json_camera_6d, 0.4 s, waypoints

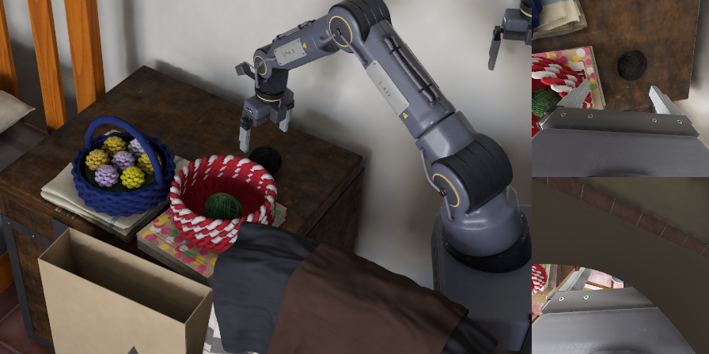R 532 -232 1846, -4 75 66, 99 9 -4, 110. L -3 -95 2038, -9 69 71, 75 -42 51, 110. Camera 2038, 4 -75 -66
{"right": {"position": [0.532, -0.232, 1.846], "rotation": [0.092, -0.655, 0.750, 0.995, 0.090, -0.044], "gripper": 0.110}, "left": {"position": [-0.003, -0.095, 2.038], "rotation": [-0.653, -0.585, 0.482, 0.752, -0.421, 0.508], "gripper": 0.110}}

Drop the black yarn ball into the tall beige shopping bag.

{"right": {"position": [0.532, -0.232, 1.846], "rotation": [0.092, -0.655, 0.750, 0.995, 0.091, -0.043], "gripper": 0.110}, "left": {"position": [0.009, -0.101, 2.079], "rotation": [-0.597, -0.623, 0.505, 0.797, -0.389, 0.462], "gripper": 0.110}}
